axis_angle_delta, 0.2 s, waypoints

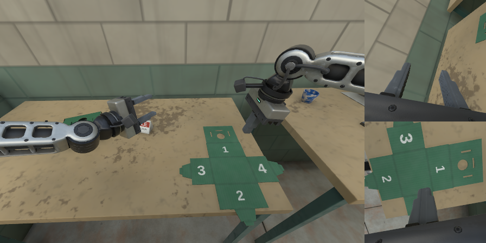R 464 -163 180, 4 17 -99, 98 18 7, 0. L 512 153 214, 86 -50 -13, -24 -17 -96, 50. Base. Camera 124 8 488, 75 7 -65, 9 -100 0

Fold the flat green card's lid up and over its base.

right position: 2.0 0.6 -1.3; rotation: 0.07 0.02 -1.00 16.2; gripper: 0.1
left position: 0.1 0.0 -1.5; rotation: -0.65 0.76 0.03 26.1
base: 0.0 0.0 0.0
